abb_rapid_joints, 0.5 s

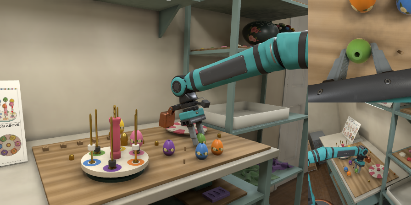R joints -27 1 107 -3 92 -8, 525 225 37, -28 -20 -94, -58 81 0, 41. Base. Camera -261 583 318, 96 -22 -16, -22 -98 1
MoveAbsJ [-27.1,0.7,107.1,-3.0,91.9,-8.1], vmax, fine, tool0;
g_MoveTo 41.3;
Set_base [0.0,0.0,0.0];

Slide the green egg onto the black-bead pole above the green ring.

MoveAbsJ [-28.2,-0.1,99.7,-2.8,100.2,-7.5], vmax, fine, tool0;
g_MoveTo 36.4;
